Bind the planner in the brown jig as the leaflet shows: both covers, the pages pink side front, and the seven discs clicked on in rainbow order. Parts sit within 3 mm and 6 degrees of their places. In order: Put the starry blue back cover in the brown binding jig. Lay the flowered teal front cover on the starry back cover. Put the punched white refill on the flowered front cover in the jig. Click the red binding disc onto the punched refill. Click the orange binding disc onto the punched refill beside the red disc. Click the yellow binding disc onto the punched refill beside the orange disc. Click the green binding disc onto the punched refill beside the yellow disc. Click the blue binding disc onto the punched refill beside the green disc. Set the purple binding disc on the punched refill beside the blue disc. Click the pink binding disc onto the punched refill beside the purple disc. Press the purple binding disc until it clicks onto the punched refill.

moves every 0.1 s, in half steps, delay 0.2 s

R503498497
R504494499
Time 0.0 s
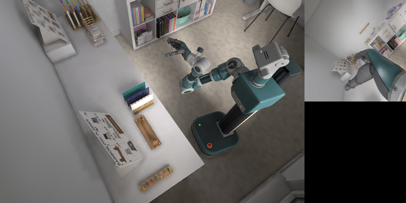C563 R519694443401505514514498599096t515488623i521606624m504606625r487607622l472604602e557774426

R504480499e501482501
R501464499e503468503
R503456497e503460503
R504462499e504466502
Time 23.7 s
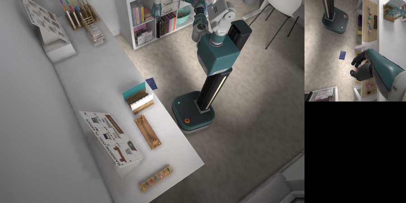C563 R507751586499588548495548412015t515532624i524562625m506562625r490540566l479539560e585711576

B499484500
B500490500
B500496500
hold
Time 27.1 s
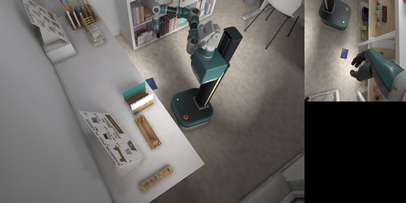C563 R505794595499588548495548412015t515532624i524562625m506562625r490540566l479539560e582752586

R499548499e497546500
R500548497e497548500
R500542497e497548500
R501542499e500546500
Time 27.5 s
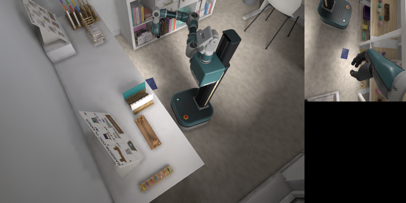C563 R505804595499588548495548412015t515532624i524562625m506562625r490540566l479539560e582762586

R501544499e500544500
R501546499e500544500
R500544497e497544500
R500542497e497546500
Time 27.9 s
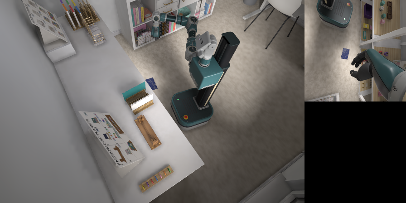C563 R505813595499588548495548412015t515532624i524562625m506562625r490540566l479539560e582772586

R501542499e497546500
R500544500e497546500
R500546500e497546500
R500546497e497548500
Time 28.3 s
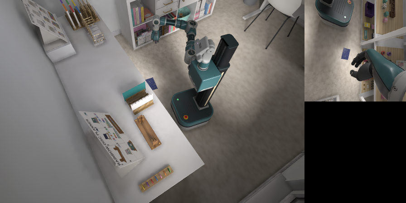C563 R505824595499588548495548412015t515532624i524562625m506562625r490540566l479539560e582782586

R500546497e500546500
R501542499e500544500
R501540499e497544500
R501544499e497546500
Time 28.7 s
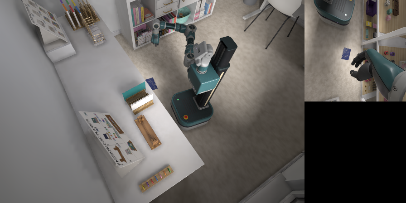C563 R505834595499588548495548412015t515532624i524562625m506562625r490540566l479539560e582792586

R499544499e497546500
R499540499e497546500
R500534497e497546500
R501528499e497538500
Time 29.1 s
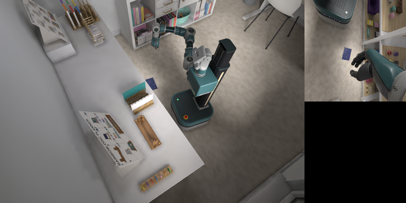C563 R505843595499588548495548412015t515532624i524562625m506562625r490540566l479539560e582802586

R501520499e496530501
R500514500e497516500
R499510499e500504500
hold
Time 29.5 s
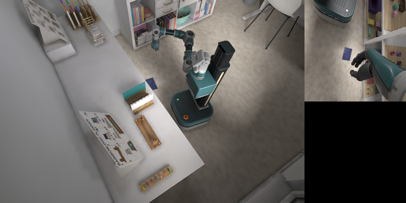C563 R505850595499588548495548412015t515532624i524562625m506562625r490540566l479539560e582810586

hold
hold
hold
R501504499
R501516499e500518500
